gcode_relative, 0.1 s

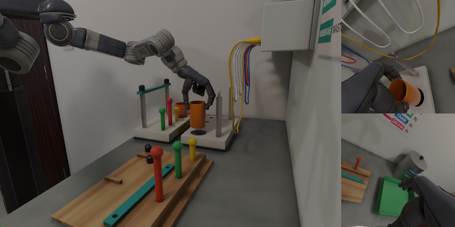R 543 -105 338, 0 0 -100, 100 0 0, 96, tips 15 -12 123, 21 106 124, 4 106 125, -13 107 122, -28 104 102. L 576 438 137, 0 1 -100, -72 -69 0, 47, tips 15 -15 125, 24 -77 125, 7 -77 125, -10 -43 56, -22 -41 51. Base. Camera 1027 -134 312, -69 68 -27, 71 71 -4

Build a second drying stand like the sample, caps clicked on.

T2 G91 G1 X0.2 Y0.9 Z-6.0 A-0.5 B0.1 C0.0 S32.1
